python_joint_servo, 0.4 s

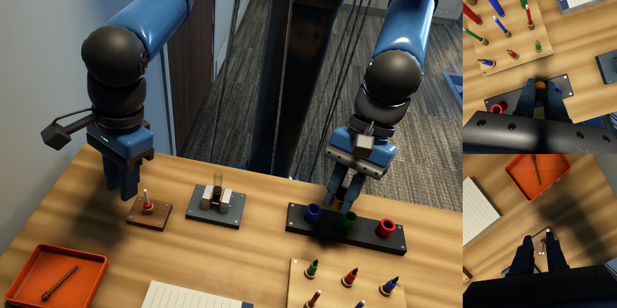R joints -15 1 95 -4 -85 -152, 472 -129 132, 20 -2 -98, -23 -97 -3, 24. L joints -1 -32 115 0 -58 165, 325 210 115, 42 -1 -91, -26 -96 -11, 20. Torso joints 835. Base. Camera 721 149 580, -65 -24 -73, -40 91 6
right.servo_j([-0.254, 0.010, 1.660, -0.067, -1.484, -2.655])
right.gripper.move(0.024)
left.servo_j([-0.023, -0.557, 2.009, -0.001, -1.017, 2.872])
left.gripper.move(0.020)
torso.move(0.835)
base.move(0.000, 0.000, 0.000)

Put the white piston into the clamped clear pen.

right.servo_j([-0.271, 0.036, 1.592, -0.001, -1.624, -2.608])
left.gripper.move(0.000)
